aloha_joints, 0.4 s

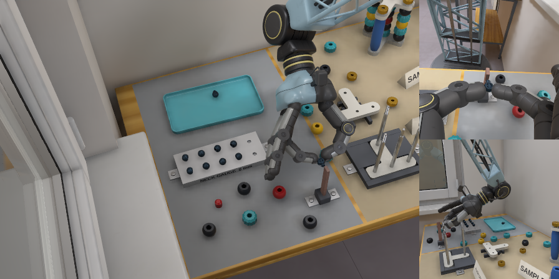R joints 4 56 29 93 0 93 -68, 513 200 878, -88 2 -48, -2 100 9, 7, tips 0 -17 158, 30 101 174, 0 14 161, -30 95 177. Torso joints 448. Base. Camera -47 462 1715, 62 -6 -78, -19 -98 -8
[0.073, 0.979, 0.504, 1.617, 0.007, 1.624, -1.192, 0.05, 0.000, -0.017, 0.158, 0.030, 0.101, 0.174, 0.000, 0.014, 0.161, -0.030, 0.095, 0.177, 0.448, 0.000, 0.000, 0.000]

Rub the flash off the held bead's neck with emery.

[0.115, 0.928, 0.465, 1.691, 0.088, 1.540, -1.084, 0.00, 0.000, -0.007, 0.152, 0.030, 0.100, 0.174, 0.000, -0.002, 0.151, -0.030, 0.095, 0.176, 0.448, 0.000, 0.000, 0.000]
